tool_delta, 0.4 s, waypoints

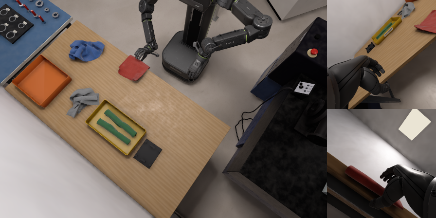R -173 1280 738, -50 8 -86, -5 -100 -7, 60, tips 12 3 104, 18 75 105, 3 75 105, -10 76 102, -24 78 91. L 169 1125 565, 0 100 0, 61 0 79, 29, tips 13 -19 104, 18 -60 105, 3 -60 105, -11 -60 102, -23 -62 92. Base. Camera 2095, 0 96 28, 100 0 0

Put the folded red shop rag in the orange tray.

R500501502500500500494t500505500i500495500m500495500r500495500l500495501 L500500500500500500501t500501500i500500500m500500500r500500500l500500500 B500500500
